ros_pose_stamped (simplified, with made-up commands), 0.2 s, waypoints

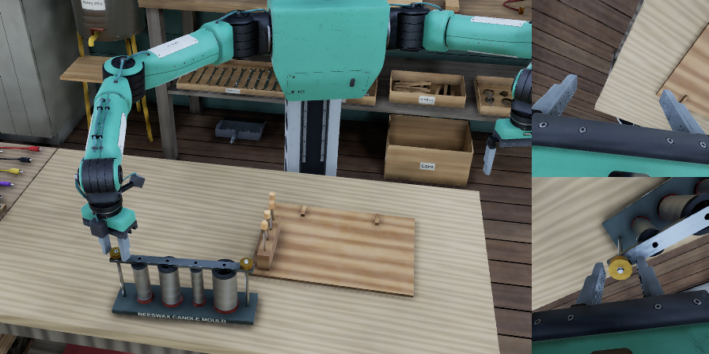R 710 -561 938, 0 1 -100, 53 85 1, 41. L 622 356 1048, 0 0 -100, 0 -100 0, 110. Camera 1808 -307 1923, -81 6 -59, 8 100 -1
right_pose: {position: {x: 0.7104, y: -0.5606, z: 0.9384}, orientation: {x: -0.275, y: -0.961, z: -0.004, w: 0.003}}
right_gripper: {position: 0.0414}
left_pose: {position: {x: 0.6224, y: 0.3559, z: 1.0480}, orientation: {x: 1.000, y: 0.000, z: -0.001, w: 0.000}}
left_gripper: {position: 0.1100}

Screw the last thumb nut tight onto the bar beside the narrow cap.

right_pose: {position: {x: 0.7105, y: -0.5606, z: 0.9379}, orientation: {x: -0.276, y: -0.961, z: -0.003, w: 0.002}}
right_gripper: {position: 0.0014}
left_pose: {position: {x: 0.6225, y: 0.3560, z: 1.0479}, orientation: {x: 1.000, y: -0.001, z: -0.001, w: 0.000}}
